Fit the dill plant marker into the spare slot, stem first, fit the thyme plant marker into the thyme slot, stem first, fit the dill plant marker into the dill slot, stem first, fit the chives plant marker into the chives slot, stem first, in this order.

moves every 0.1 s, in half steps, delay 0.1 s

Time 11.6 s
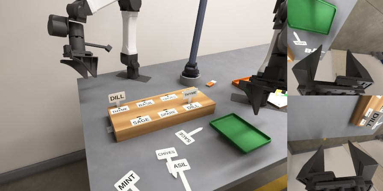C532 R442578409500588452572467439075 L580578334478591466557483419075

hold
L490498502501498502500
L476496506500492504494
L446494516499492509500
L415492529498494512495
L386490543498498516500
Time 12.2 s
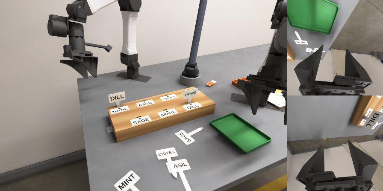C532 R442578409500588452572467439075 L577578335477591466557484419069

L367488551496502517496
L360488559497502519500
L360490560497502519495
L360490560497500519500
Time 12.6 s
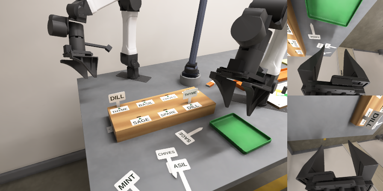C532 R442578409500588452572467439075 L559577344469590468552488416060

L359488561497502519495
L357488562498502520500
L359488561498502520495
L359488561499504518500
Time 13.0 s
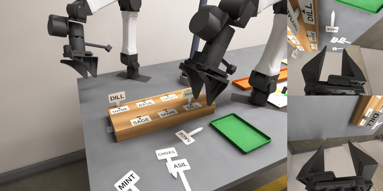C532 R442578409500588452572467439075 L538576355461587470548491413050

L360486560499504518496
L360486560499506518500
L363488561499506518495
L365492565498506516500
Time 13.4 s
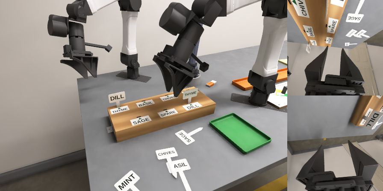C532 R442578409500588452572467439075 L517574366453584472543495410041

L365494567498506516496
L367492566500506515500
L370492563501506517500
L388490553500506515500
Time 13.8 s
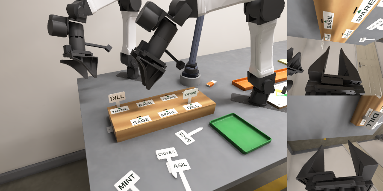C532 R442578409500588452572467439075 L497573377445580475538497407032

L415494540500504511500
L445496525499502507500
L472500512499500503497
L491504504500498500497
